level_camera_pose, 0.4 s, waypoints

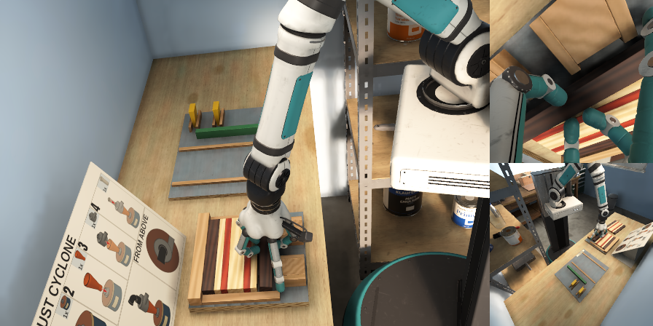R -92 933 778, -14 99 9, -99 -14 2, 26, tips 0 -21 133, 102 -33 138, 12 17 133, -12 17 133, -101 -33 138. Base. Camera 985, -9 66 75, 99 14 0
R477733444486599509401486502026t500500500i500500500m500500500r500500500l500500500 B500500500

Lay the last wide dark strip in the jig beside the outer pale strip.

R476735445486599501401486503022t500502498m500498499r499498499l499500500
